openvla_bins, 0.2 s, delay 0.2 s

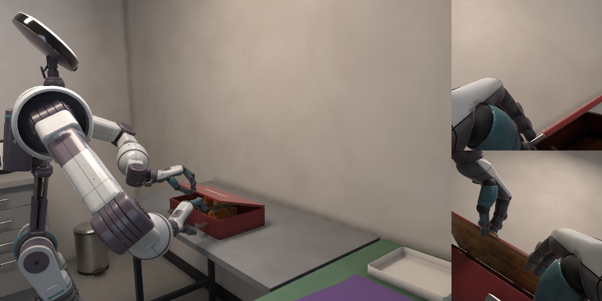R -117 281 1553, 50 39 77, 28 -92 29, 82, tips 21 6 153, 30 109 155, 6 109 154. L -155 171 1714, 65 67 36, -65 73 -22, 6, tips 22 -41 155, 29 -66 154, 5 -68 153. Base. Camera 1493, -3 -98 -18

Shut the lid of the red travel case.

128 128 128 128 128 128 177 128 128 128 128 128 128 128 128 128 127 141 129 133 129 123 0 128 128 128 128 128 128 128 128 128 128 128 128
